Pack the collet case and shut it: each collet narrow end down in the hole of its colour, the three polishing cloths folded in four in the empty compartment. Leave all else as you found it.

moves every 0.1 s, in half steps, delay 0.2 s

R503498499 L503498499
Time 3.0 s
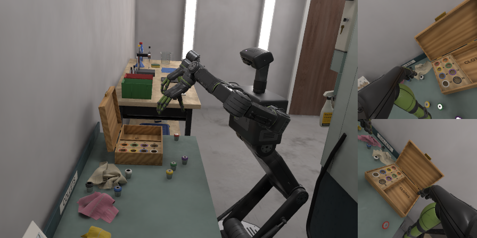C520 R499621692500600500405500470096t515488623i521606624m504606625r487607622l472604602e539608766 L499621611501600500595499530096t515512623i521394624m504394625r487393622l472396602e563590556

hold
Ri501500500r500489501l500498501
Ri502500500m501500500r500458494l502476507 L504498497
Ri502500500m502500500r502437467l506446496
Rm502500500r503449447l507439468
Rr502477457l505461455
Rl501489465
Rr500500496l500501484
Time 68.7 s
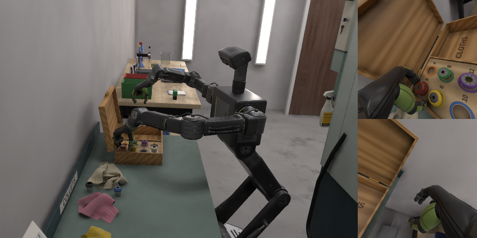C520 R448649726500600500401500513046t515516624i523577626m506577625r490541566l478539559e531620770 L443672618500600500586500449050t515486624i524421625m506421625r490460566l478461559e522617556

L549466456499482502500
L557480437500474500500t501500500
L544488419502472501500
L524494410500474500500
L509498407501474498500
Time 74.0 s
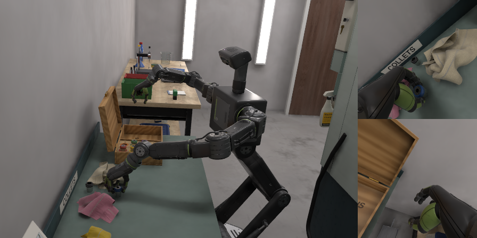C520 R448649726500600500401500513046t515516624i523577626m506577625r490541566l478539559e532620770 L448688543500600500600500504024t515478624i524438626m506439625r490460563l479461557e545624527

hold
Lt501487497r500500497
Lm500506497r500500497l500500498
L503488499t501487497i499508498l500500498
L503474499t502486497r500499498
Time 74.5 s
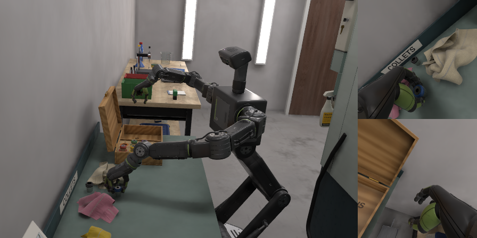C520 R448649726500600500401500513046t515516624i523577626m506577625r490541566l478539559e532620770 L448688543500600500600500504024t515477624i524438626m506439625r490460559l479460554e545624527

L503454499l500499499
L503438499r499499499
L504424505t502484496i498509497m500507497r499499499l500499499
L506414515t502482496l500499499
L510420533500506500500r500499499
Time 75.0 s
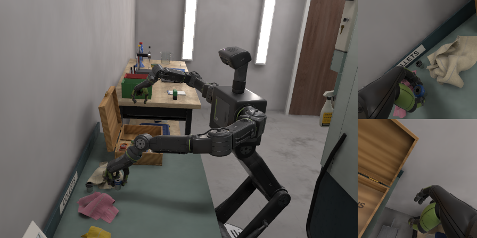C520 R449649726500600500401500513046t515516624i523577626m506577625r490541566l478539559e532620770 L448676543500600500600500504024t515477624i524438626m506439625r490459557l479459552e546618527

L517442557500518500500r500499499
L522466578500526500500t502483496e498480504
L524484586500528500500e495488504
L524492590500528500500e492494507
L524498590501528498500e488498509
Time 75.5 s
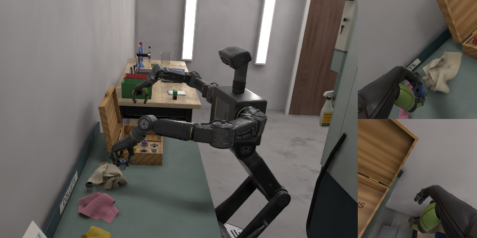C520 R449649726500600500401500513046t515516624i523577626m506577625r490541566l478539559e532620770 L452663560500600499599500487023t515477624i524438626m507439625r490458556l478458551e547612527

L524498590501528498500e484500512
L523494592502528501500e481498515
L524496590502526501500e480496516
L526496591500526500500
L524496590500526500500
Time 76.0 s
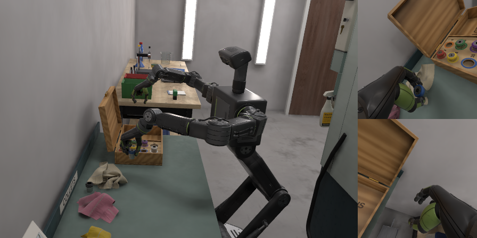C520 R448649726500600500401500513046t515516624i523577626m506577625r490541566l478539559e532620770 L458662585500600500593500462023t515477624i524438626m507439625r490458556l478458551e543611530

L524496590500526500500
L524498590501526498500
L519498590501524498500
L520502586502520501500
L519508578502518501500
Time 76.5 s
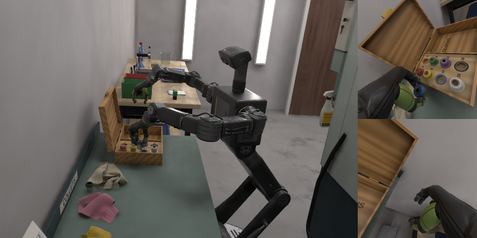C520 R448649726500600500401500513046t515516624i523577626m506577625r490541566l478539559e532620770 L464662610501600499581499441023t515477624i524438626m507439625r490458556l478458551e534611538

L513520555500512500500
L505534523500506500500
L503538504e496514503
L502528496502500501500
L504514497t503483496i498510497r500499500
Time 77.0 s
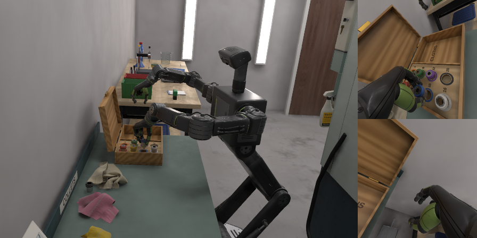C520 R448649726500600500401500513046t515516624i523577626m506577625r490541566l478539559e531620770 L467670622501600500575499433023t515477624i524438626m507439625r490458556l478458551e529614544

L503504499
hold
hold
hold
L504502497
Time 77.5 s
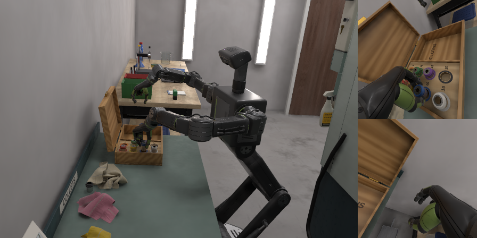C520 R448649726500600500401500513046t515516624i523577626m506577625r490541566l478539559e532620770 L467672622500600500575500433023t515477624i524438626m507439625r490457556l478458551e529615544

L504506497
L504508497
L501506498
L501506498
L503506499
hold
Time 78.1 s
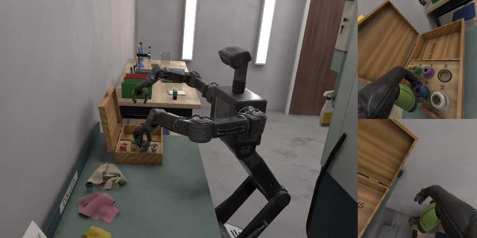C520 R448649726500600500401500513046t515516624i523577626m506577625r490541566l478539559e532620770 L466674622500600500575500434023t515477624i524438626m507439625r490457556l478458551e529616544

hold
hold
L504498497t501491498i499505498m500503499
L505498496t499500500i500501500m500501500
L505498496t500502500i500498500m500498500
L505496496t500504500i500496500m500496500
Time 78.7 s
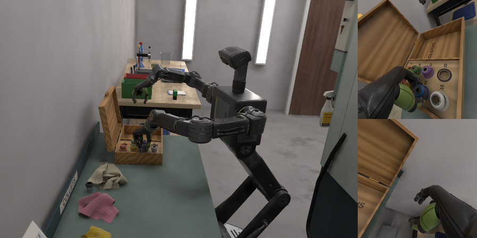C520 R448649726500600500401500513046t515516624i523577626m506577625r490541566l478539559e532620770 L467676622500600500575500433024t515477624i524438626m507439625r490457556l478458551e529616544

Lt500505500i500489500m500490500r500501502l500501501
L503494499m500489500r500500504l501503503
L503490499t500498500i499495500m500493500r500501504l500502505
L503486499t500496500m500498500r500503504
L503482499t500495500m500501500r500503504l500500502
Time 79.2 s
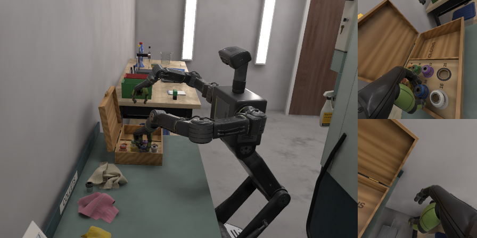C520 R449649726500600500401500513046t515516624i523577626m506577625r490541566l478539559e532620770 L467675622500600500575500433041t515483625i525427626m507428625r490457559l479461553e529616543

L503478499r500501504l500499503
L503468499t500499500r500499503
L504464497r500500502l501500502
L504474497r500500502l501500501
hold
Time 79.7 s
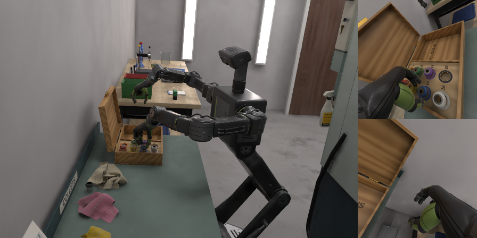C520 R448649726500600500401500513046t515516624i523577626m506577625r490541566l478539559e532620770 L467669622500600500575500434036t515478625i524428626m507428625r490459565l478460558e530613543

Ll500500501
hold
L502498496t500505500i500495500m500495500
L501490485t500507500i500493500m500493500
L501482469500498500500
L497480451499494502500
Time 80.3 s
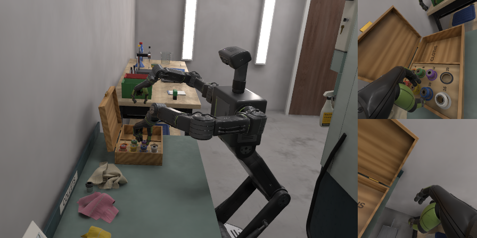C520 R448649726500600500401500513046t515516624i523577626m506577625r490541566l478539559e531620770 L467667621500600500575500433040t515481625i524425626m507425625r490460566l479461559e530612543

L493484437501486503500
L485490426501476503500t500501500
L479496416501468503500
L479498413501464503500
L479496413503464504500e529492475
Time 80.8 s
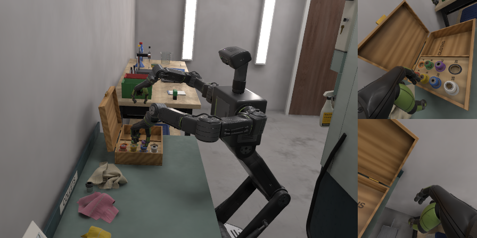C520 R449649726500600500401500513046t515516624i523577626m506577625r490541566l478539559e532620770 L464663605499600500583501444049t515485625i524421626m507421625r490460566l479461559e538611535

L478496411503464504500
L479498413500464504500
L477500417500464504500
L470500418501464503500
L461504422501466503500
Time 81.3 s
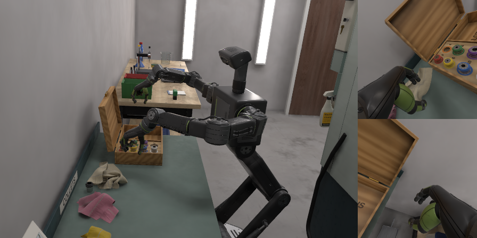C520 R449649726500600500401500513046t515516624i523577626m506577625r490541566l478539559e532620770 L457663582495600501597505476050t515486625i524421626m507421625r490460566l479461559e544611529

L450506428500468504500
L438508434500470504500
L428510440499470506500
L420512445499470506500
L418512449500472504500
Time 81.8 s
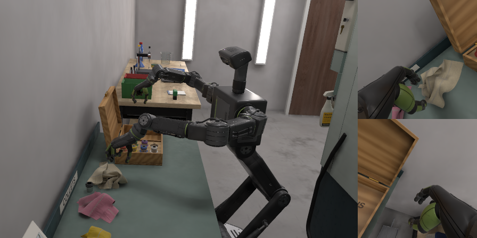C520 R448649726500600500401500513046t515516624i523577626m506577625r490541566l478539559e532620770 L442665562492600499599508507050t515486625i524421626m507421625r490460566l479461559e539614533

L423512454500474504500
L430514457497476505500
L450522471498484504500
L471532482498492504500
L487532491
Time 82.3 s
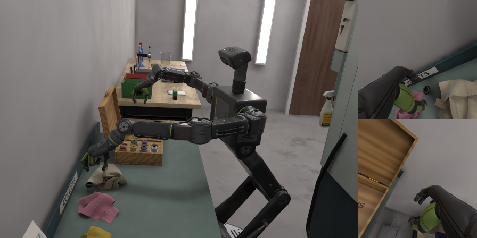C520 R448649726500600500401500513046t515516624i523577626m506577625r490541566l478539559e532620770 L421670549490599497595511531050t515486625i524421626m507421625r490460566l479461559e524620550

L496522495
L500510500
hold
L503498499
hold
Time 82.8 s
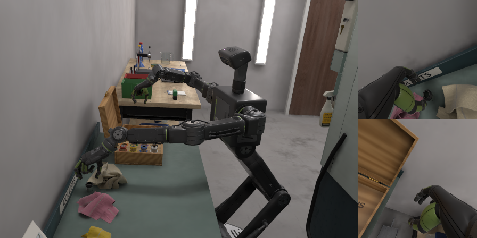C520 R449649726500600500401500513046t515516624i523577626m506577625r490541566l478539559e532620770 L417676548489599496594512533050t515486625i524421626m507421625r490460566l479461559e522623554

L503500499
L503514499
L503530499
L503542499
L501542498
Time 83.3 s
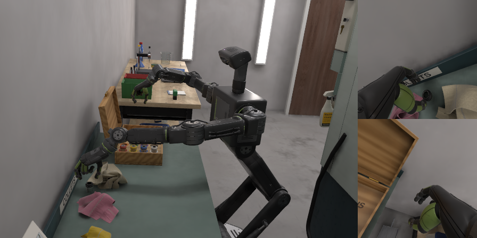C520 R449649726500600500401500513046t515516624i523577626m506577625r490541566l478539559e532620770 L417679548489599496594512533050t515486625i524421626m507421625r490460566l479461559e522625555

L503534499
L503522499
L504510497
hold
hold
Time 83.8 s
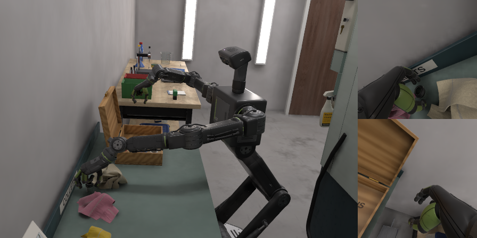C520 R448649726500600500401500513046t515516624i523577626m506577625r490541566l478539559e532620770 L417688548489599496594512533050t515486625i524421626m507421625r490460566l479461559e521630558

hold
Lt500495500i500506500m500505500
hold
Lt500495500i500506500m500505500
Lt500495500i500507500m500505500
Lt500496500i500507500m500505500
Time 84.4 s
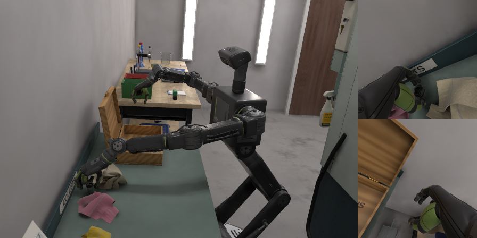C520 R448649726500600500401500513046t515516624i523577626m506577625r490541566l478539559e532620770 L417688548488599496594512533040t515481625i524427626m507426625r490460566l479461559e521630558

Lt500495500i500507500m500505500
Lt500495500i500507500m500505500
L504498500t500495500i500507500m500505500
Lt500500499i500502499m500505500
Lm500505500
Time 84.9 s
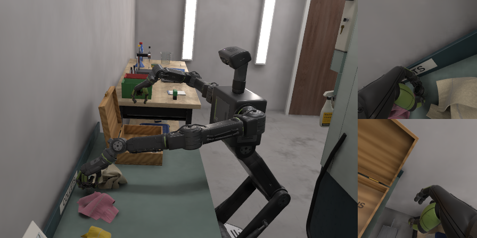C520 R448649726500600500401500513046t515516624i523577626m506577625r490541566l478539559e532620770 L417688548488599496594512533027t515477625i524435627m507434625r490460566l479461559e521630558

Lm500505500
Li500502500m500501500
Lt501491499i499505499m500502499r500500499
Lt501485497i499507498m499504497r500500497l500500497
Lt501483497i499508498m499506497l501500497
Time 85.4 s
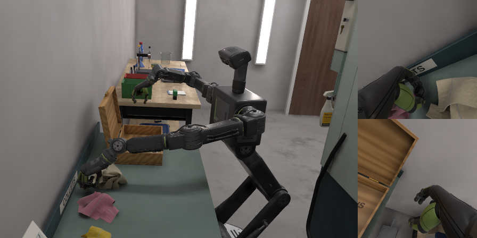C520 R448649726500600500401500513046t515516624i523577626m506577625r490541566l478539559e532620770 L417688548488599496594512533026t515478624i524436626m507437626r490460566l479461559e521630557

Lt501483496i499509497m499507497r500500497
Lr500500497l501499498
Li498510497r500500497l500500498
Lr500500497l500500498
Lt502483496r500500497l500500498
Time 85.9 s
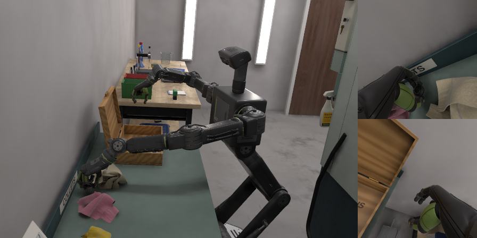C520 R448649726500600500401500513046t515516624i523577626m506577625r490541566l478539559e532620770 L417688548488599496594512533023t514476624i524437625m506439625r490460561l479460555e521630557

Ll500499498
L504488500i498510497r500499497l500499498
L504470500
L507450499
L509436500r499499499l500499499
L515422506
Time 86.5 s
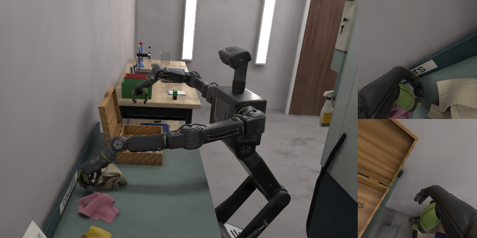C520 R448649726500600500401500513046t515516624i523577626m506577625r490541566l478539559e532620770 L417685548488599496594512533023t514476624i524436626m505438625r490459557l478459552e522627555

L524412515
L538422530501510498500r500498499
L555446546501524498500
L568472560501532498500
L573488567501534498500
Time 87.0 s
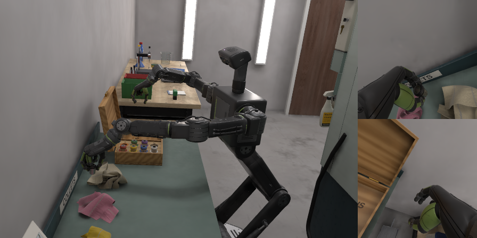C520 R448649726500600500401500513046t515516624i523577626m506577625r490541566l478539559e532620770 L423665553489599496595512528023t514476624i524436626m505438625r490457556l478458551e529615544

L576494570501534498500
L576496570502534496500
L576498570500534496500e530492473
L575498572499536497500e528488479
L574496574501536498500
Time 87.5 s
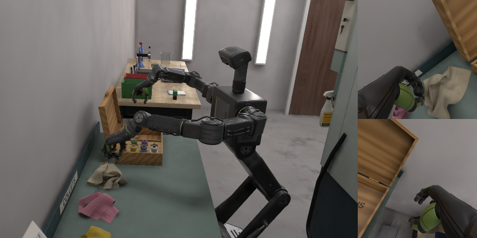C520 R449649726500600500401500513046t515516624i523577626m506577625r490541566l478539559e532620770 L443662571489599500599511497023t514476624i524436626m505438625r490457556l478458551e541612532

L571496575502534496500
L565496581502534496500
L559498584501532498500
L552498589501528498500
L544498592501524498500
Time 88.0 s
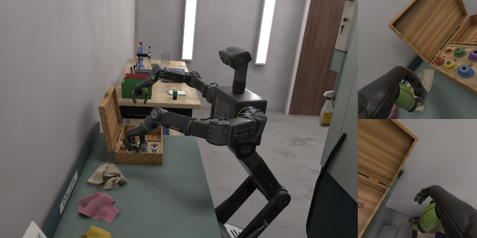C520 R449649726500600500401500513046t515516624i523577626m506577625r490541566l478539559e532620770 L462662592492600502594509466023t514476624i524436626m505438625r490457556l478458551e544610529

L538498593501522498500
L534498596501520498500t501483496i498511497m501506498
L531498599500520500500e457486545
L529500598500520500500e456486551
L526502591499520497500e456498551
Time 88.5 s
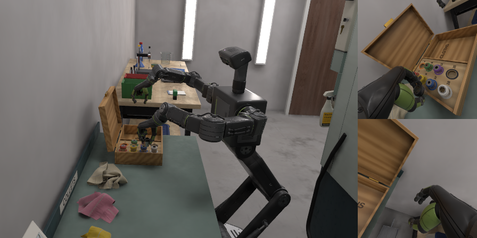C520 R448649726500600500401500513046t515516624i523577626m506577625r490541566l478539559e531620770 L472662615493600504585508448023t514476624i524436626m506438625r490457556l478458551e537610535

L525506584501518498500e460508549
L519518562500514500500e469510540
L512538529
L505542507
L504532500
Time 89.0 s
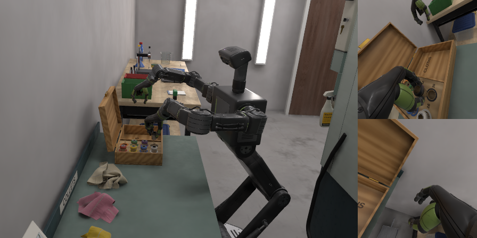C520 R448649726500600500401500513046t515516624i523577626m506577625r490541566l478539559e531620770 L479665639495600504575506434023t514476624i524437626m507438625r490457556l478458551e526610549

L504516497
L503506499
hold
hold
hold
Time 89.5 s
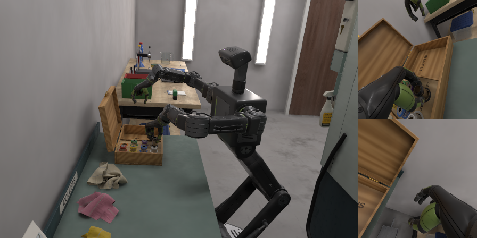C520 R448649726500600500401500513046t515516624i523577626m506577625r490541566l478539559e531620770 L479672640495600504575507434023t514476624i524437626m507438625r490457556l478458551e526614549

L503500495
L504504493
L505508496
L504508497
L503508499
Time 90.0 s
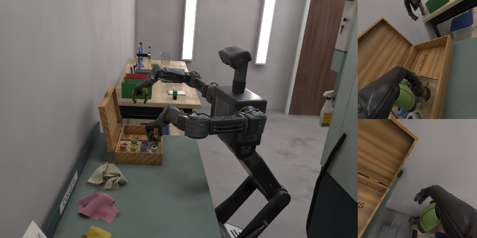C520 R449649726500600500401500513046t515516624i523577626m506577625r490541566l478539559e531620770 L479673639495600504575507434023t514476624i524437626m507438625r490457556l478458551e526614549

L503508499
L503504499
hold
Lt503482495
hold
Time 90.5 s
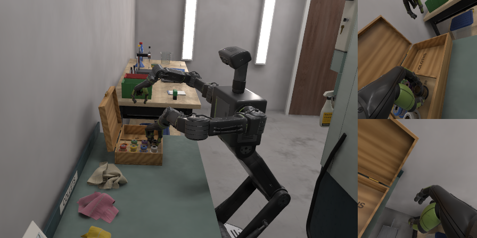C520 R448649726500600500401500513046t515516624i523577626m506577625r490541566l478539559e531620770 L479675639495600504575507434023t514476624i524437626m507438625r490457556l478458551e526616549

Lt502487497i499508497m500504498
L504498497t500496499i500503499m500502499
L505498496t499501500i500499500m500499500
L505498496t500503500i499497500m500497500
L506496497t500505500i499495500m500495500
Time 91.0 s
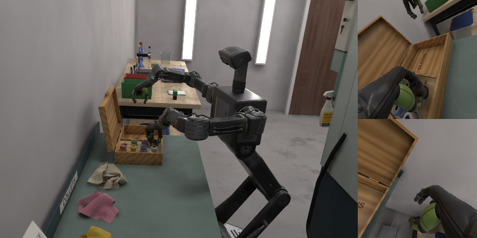C520 R448649726500600500401500513046t515516624i523577626m506577625r490541566l478539559e531620770 L479675639495600504575507434025t514477624i524436626m507438625r490457556l478458551e526616549

Lt501505500i500491500m500490500r500502503l501502502
L503494499t501502500i500494500m500493500r500501503l500501503
L501490498t501498500i500497500r500502506l501502506
L501486498r500501504
L501484498t500497500l500500503
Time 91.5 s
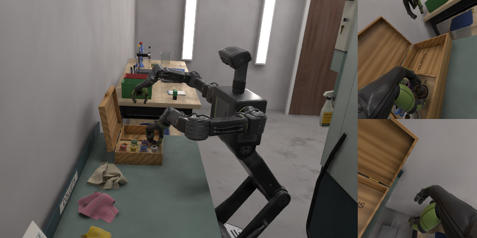C520 R449649726500600500401500513046t515516624i523577626m506577625r490541566l478539559e531620770 L480674639495600504575507434038t515481624i523427626m507428625r490458560l478460555e526615548

L504478497r500500502l500500502
L504470497t500499500r500500502l500500502
L503464499r500500502
L503474499r500500502
hold
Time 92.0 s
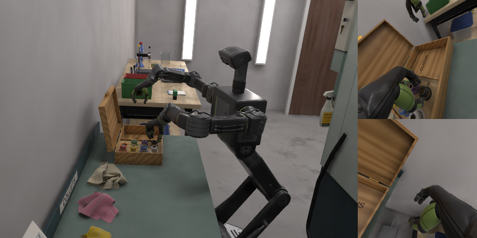C520 R448649726500600500401500513046t515516624i523577626m506577625r490541566l478539559e531620770 L480669638495600504575507434036t515478624i523427626m507428625r490459564l478461559e527612548

hold
Lr500501501
L502496496t500506500i500495499m500494500
L504486488t500511500i500489499m500489500
L503472477i500490500
L499466468505498498500
L493468458511494497500t500503500
